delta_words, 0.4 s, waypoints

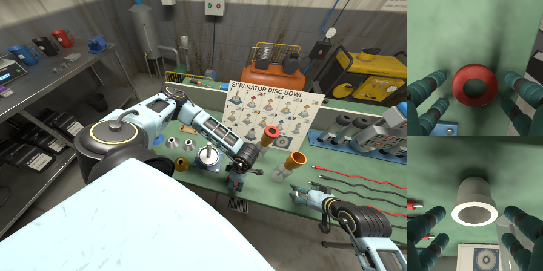R 404 580 143, 8 85 52, -99 0 16, 65, tips 19 -41 131, 19 41 131, -19 41 131, -19 -41 131. L 135 614 207, -1 100 -1, -16 -1 -99, 63, tips 18 40 131, 19 -40 131, -19 -40 131, -19 40 131. Base. Camera 637, 0 80 60, 100 0 0

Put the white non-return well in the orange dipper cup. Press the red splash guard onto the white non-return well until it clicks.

R right 0 tipaway 1 open 1t500500500i500500500m500501500r500500500 L down 7 tipaway 1 cw 1 open 1t500500500i500500500m500500500r500500500 B500500500
